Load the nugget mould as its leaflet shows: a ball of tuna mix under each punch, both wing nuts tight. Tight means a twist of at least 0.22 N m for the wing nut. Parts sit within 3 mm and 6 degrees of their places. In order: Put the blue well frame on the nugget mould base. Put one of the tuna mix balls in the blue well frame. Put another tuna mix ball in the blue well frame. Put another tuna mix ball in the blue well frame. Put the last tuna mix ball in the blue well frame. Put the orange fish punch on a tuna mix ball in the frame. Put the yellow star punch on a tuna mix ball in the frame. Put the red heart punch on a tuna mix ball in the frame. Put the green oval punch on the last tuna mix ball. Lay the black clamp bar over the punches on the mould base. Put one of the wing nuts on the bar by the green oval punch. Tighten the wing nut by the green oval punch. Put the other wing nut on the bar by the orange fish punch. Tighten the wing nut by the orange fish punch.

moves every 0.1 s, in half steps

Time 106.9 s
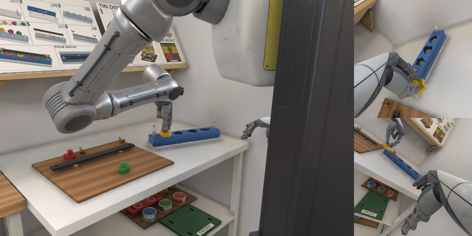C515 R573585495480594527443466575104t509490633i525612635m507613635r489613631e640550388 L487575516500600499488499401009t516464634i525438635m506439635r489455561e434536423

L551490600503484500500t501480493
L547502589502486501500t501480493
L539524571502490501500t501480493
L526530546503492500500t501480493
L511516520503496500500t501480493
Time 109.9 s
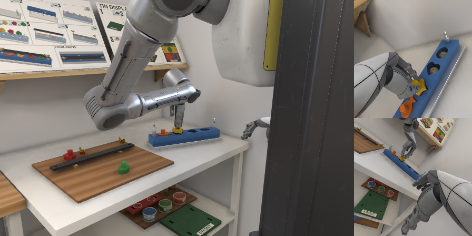C515 R573585495480594527443466575104t509490633i525612635m507613635r489613631e640550388 L500580540496600504497504400008t516463634i526438635m506440635r489453560e449540442

L501498498t499481494
Lt498481494
L497500497504498490500t499481493i497510496
L494504498506496481500t499481493
L494506498505496485500t499481493
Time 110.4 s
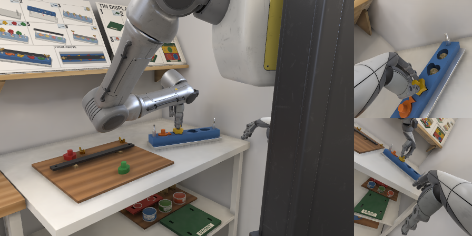C515 R573585495480594527443466575104t509490633i525612635m507613635r489613631e640550388 L500580540503600505498506400008t516463634i526438635m507439635r489453560e449541439

L497504497502498494500t498481493
L500506497t498481493
L501506498t498481493
L503508500t498481493
L501508498t498481493
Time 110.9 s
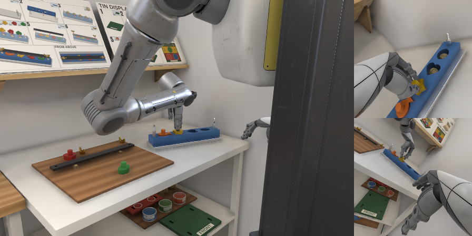C515 R573585495480594527443466575104t509490633i525612635m507613635r489613631e640550388 L499582540506600506499506400008t516463634i526438635m507440635r489453560e449542437

L501506498t498481493
Lt498481493
Lt498481493
Lt498481493
Lt498486496i498507498m499508496
Lt499495499i499502499m500503499
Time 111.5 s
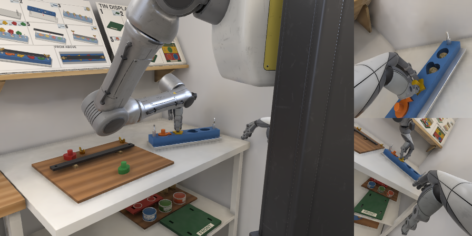C515 R573585495480594527443466575104t509490633i525612635m507613635r489613631e640550388 L499583540506600506499506400008t516464634i526438635m507440635r489453560e450542437

Lt500501500i500499500m500499500
hold
Lt500501500i500499500m500499500
Lm500499500
Lt500502500i500497500m500497500
Lt499507500i500492500m500491500r500502503
